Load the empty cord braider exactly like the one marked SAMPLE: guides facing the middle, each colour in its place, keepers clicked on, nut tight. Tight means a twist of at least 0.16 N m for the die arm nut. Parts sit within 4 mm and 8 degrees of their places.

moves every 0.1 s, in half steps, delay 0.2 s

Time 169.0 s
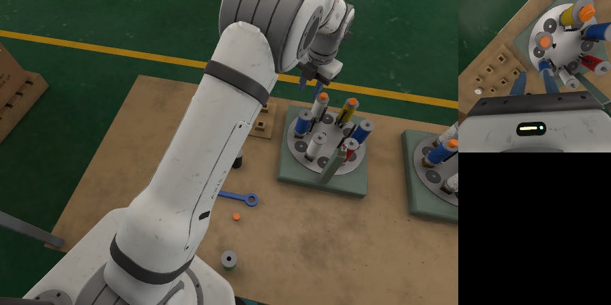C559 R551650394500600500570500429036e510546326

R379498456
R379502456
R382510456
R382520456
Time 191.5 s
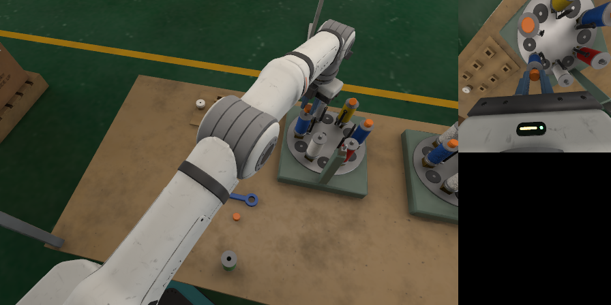C559 R554656384499600500570500429021e502581309

R499514499
R500522500
R500526500
R500518500
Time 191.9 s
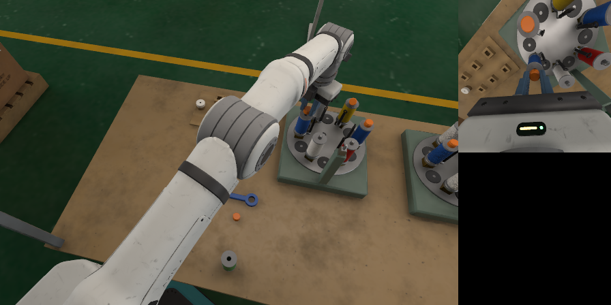C559 R554658384500600500570500429021e502581309

R499508499
R499496499
R499488499
R499486499
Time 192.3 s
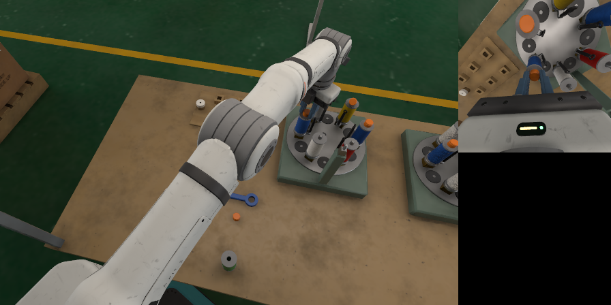C559 R554661384500600500570500429021e502583309

hold
hold
R499498501
hold
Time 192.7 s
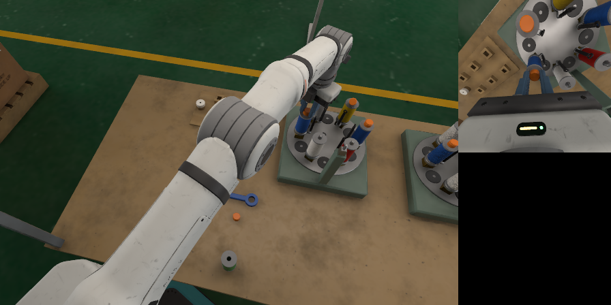C559 R554659384500600500570500429021e502581309

hold
R500504500
R500510500501500501515
R499510499
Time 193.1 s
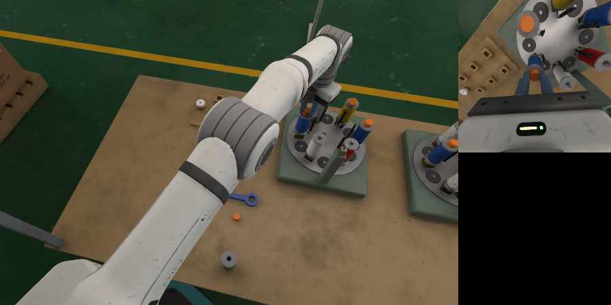C559 R554659384500600500570500429021e502582309

R499502499
R499500499500500500500
hold
hold
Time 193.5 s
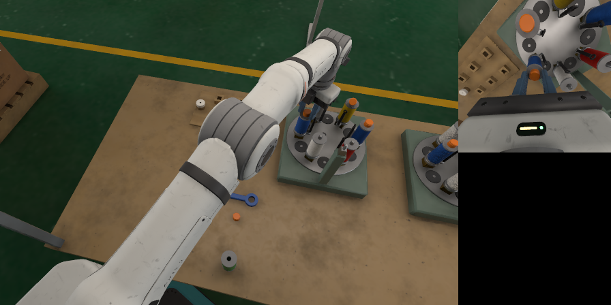C559 R554661384499600500570501429033e502582309

R500498500
hold
hold
R500486500
R499470499
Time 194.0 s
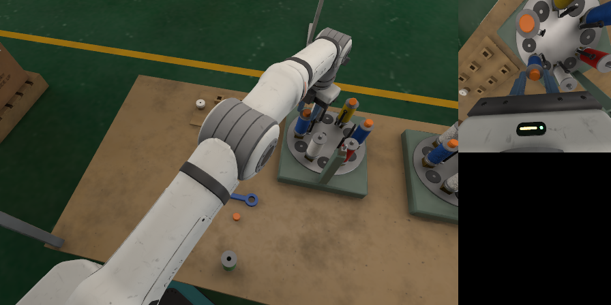C559 R554661384499600500570500429036e502582309

R497466497
R492472491
R480484475
R464492454
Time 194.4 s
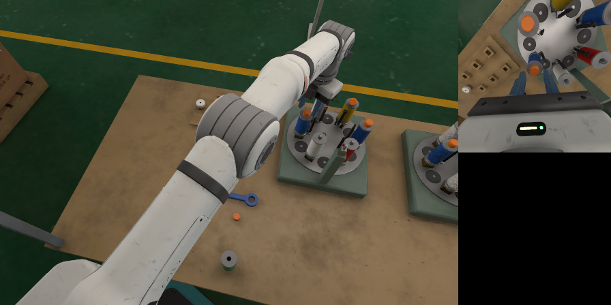C559 R553655383499600500570500429036e502579309

R448498431
R436504415
R429522407
R428540406
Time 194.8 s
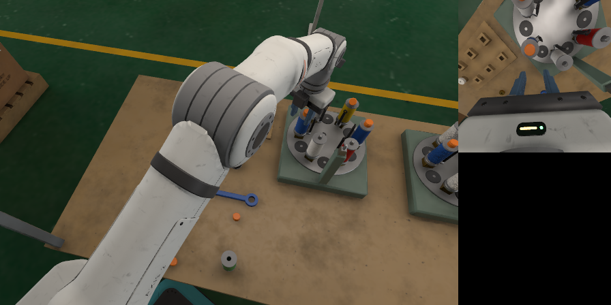C559 R545654372500600500570500429036e497561303

R428556406
R428564406
R427568407
R428568409
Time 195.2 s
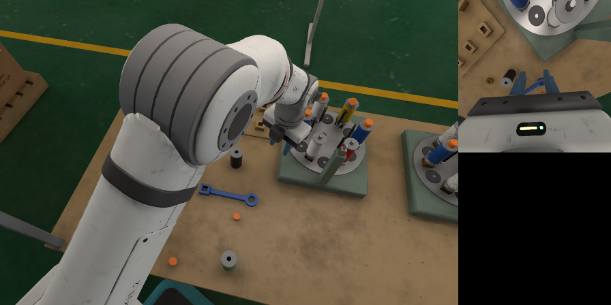C559 R530664352500600500570500429036e491544295

R429570407
R431568409
R435566413
R440562422
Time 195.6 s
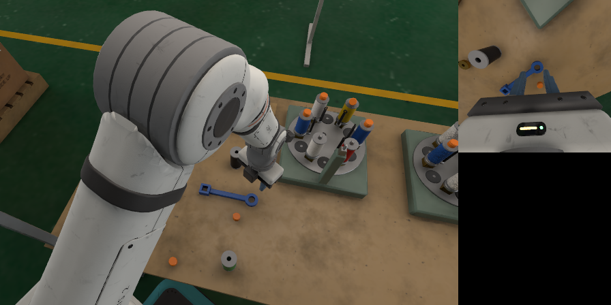C559 R514679332500600500570500429036e488540293

R456546443
R473528465
R488512484
hold
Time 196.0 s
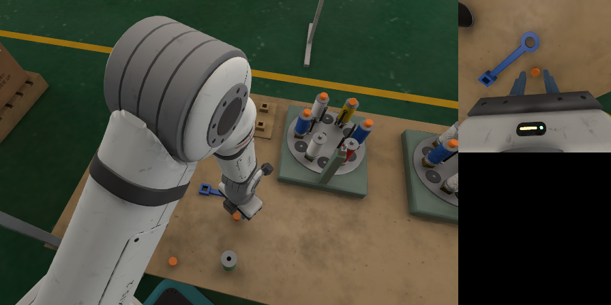C559 R503690318500600500570500429036e489542295

R500500500
hold
R500504500
R501520501
R500538503
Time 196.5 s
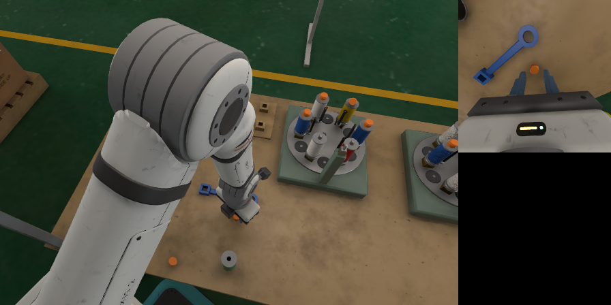C559 R502691317500600500570500429036e489543295

R500538500
R500528500
R500512500
R500504500
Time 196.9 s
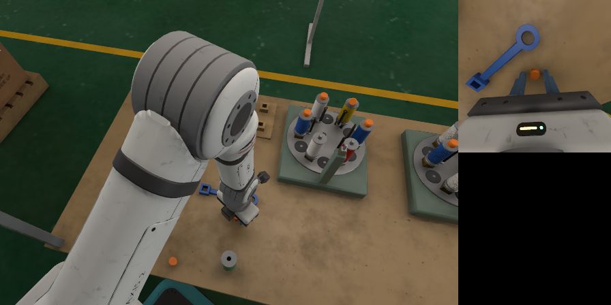C559 R503698317500600500570500429036e491548299

hold
R500500500500498500464
hold
R499498499500500500500
hold
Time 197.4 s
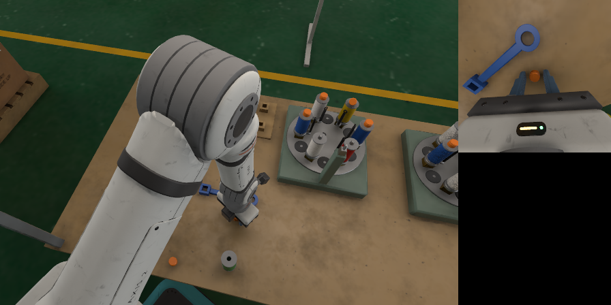C559 R503699317500600500570500429036e492550300

R500500500
hold
R500500500
hold
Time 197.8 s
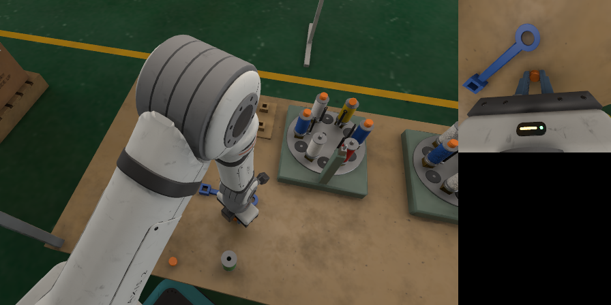C559 R503699317500600500571500429021e492550299

hold
R500486500
R500468500
R500448500
R504436504
R513432520
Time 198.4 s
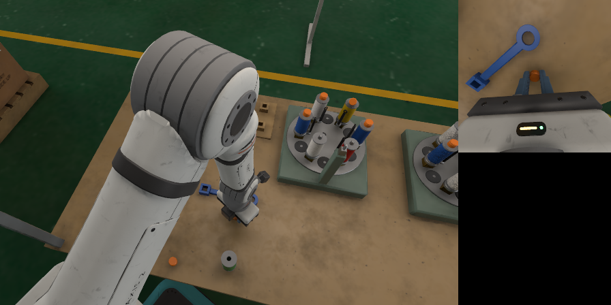C559 R503696317500600500571500429021e491547298

R526432544
R545430570
R564430588
R578432592
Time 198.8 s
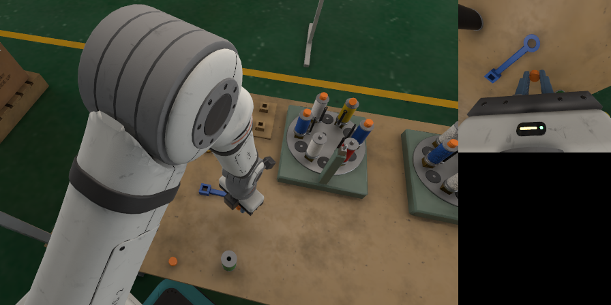C559 R504684320500600500571500429021e486537292

R584432586
R590432578
R593432570
R598432560
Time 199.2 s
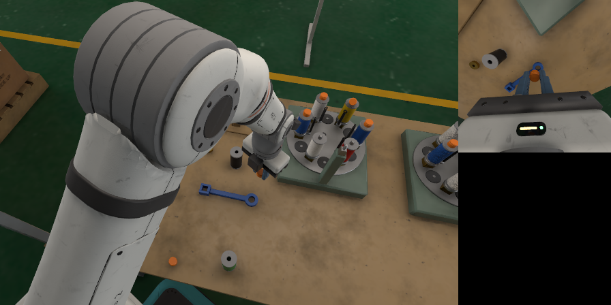C559 R521667341499600500571500429021e487537291

R602436550
R610450541
R613470532
R618490523
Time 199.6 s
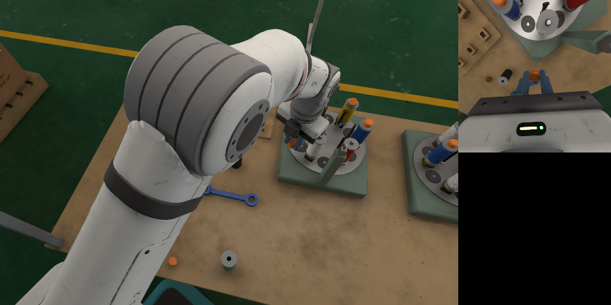C559 R539654353499600500571500429021e494543292

R620506513
R612522504
R596534499
R565534497500500497500
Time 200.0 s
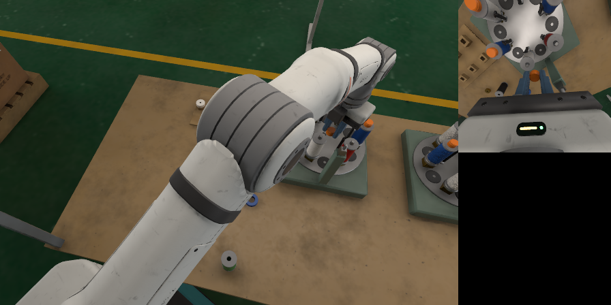C559 R567649359499600500571501429021e507560295

R536526497
R513512499
hold
hold
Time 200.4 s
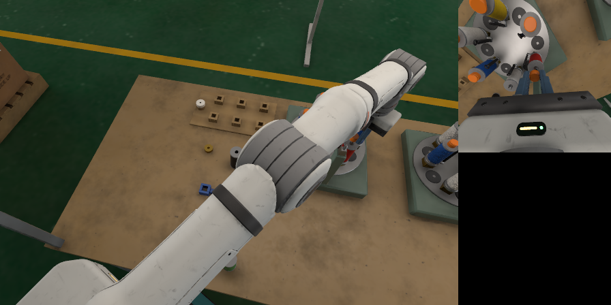C559 R582655359500600500571500429021e516579296

hold
R500502500
R501506499
R501510499
R500514500
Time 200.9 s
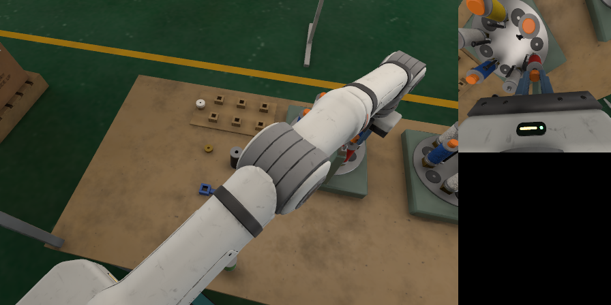C559 R582656359500600500571500429021e516580296

R500520500
R500526500
R500518500
hold
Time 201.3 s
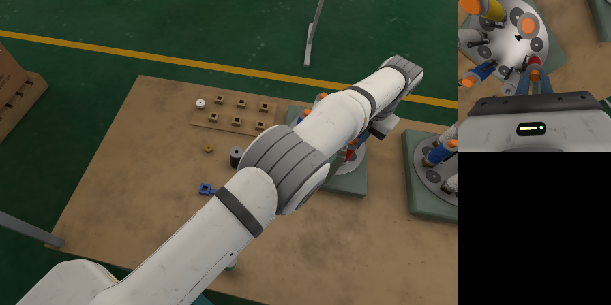C559 R582659359500600500571500429021e516581296

R500496500
R499486499
R500484500
hold
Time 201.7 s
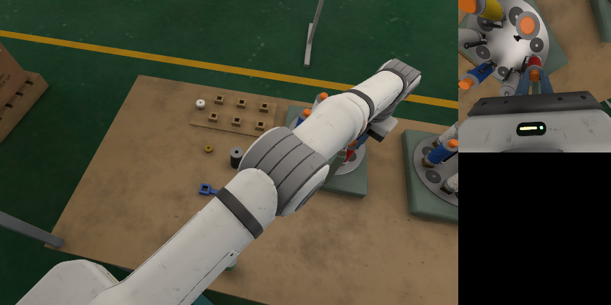C559 R582661359500600500571500429021e517582296

R500498500
hold
hold
R499504499
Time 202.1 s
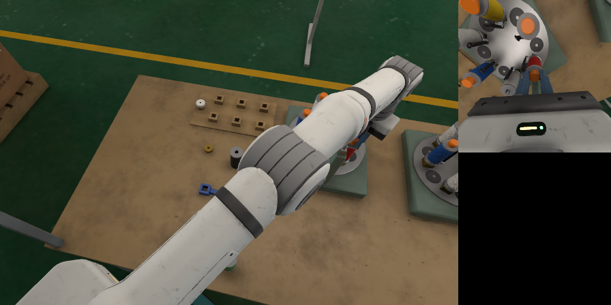C559 R582659359500600500571500429021e516581296

R500510500500500500515
R500510500
hold
hold
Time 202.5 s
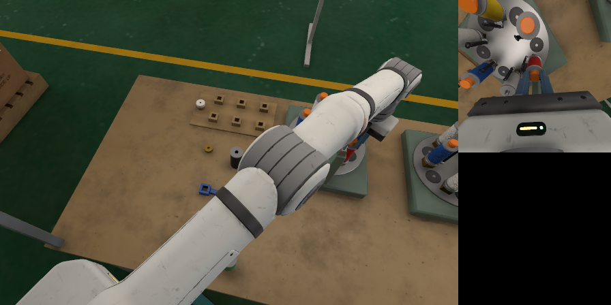C559 R582660359500600500571500429021e517582296

hold
hold
R499466499
R499430499
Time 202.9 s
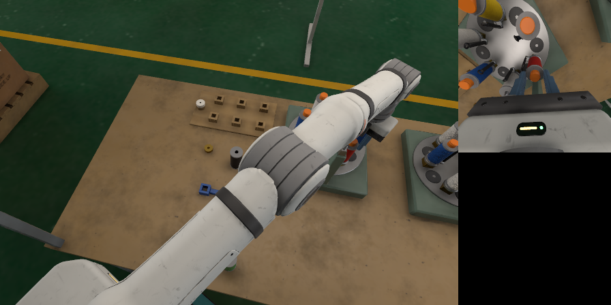C559 R582661359500600500571500429036e517582296

R500398500
R500388500
R500412500
R499448499
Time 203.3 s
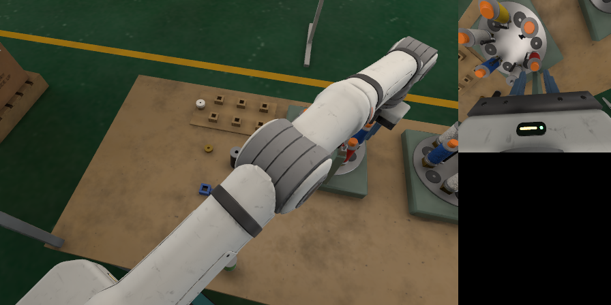C559 R582645359500600500571500429036e516577295

R499480499
hold
hold
B499500500
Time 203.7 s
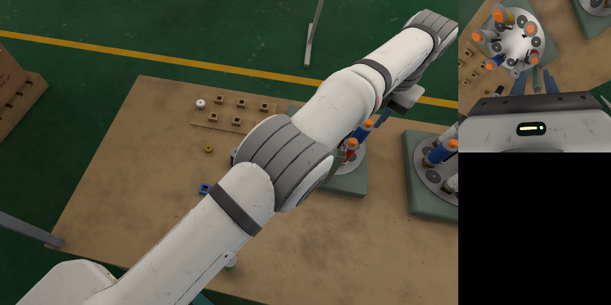C559 R582635359500600500571500429036e515574295

B491500500
B477500500
B465500500
B460500500
R500498500 B463500500
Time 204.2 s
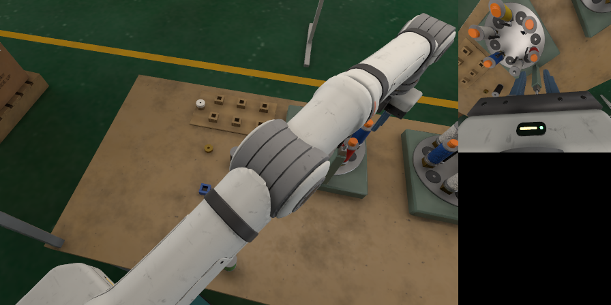C559 R581636357500600499571500429036e512574291

B474500500
B488500500
hold
hold
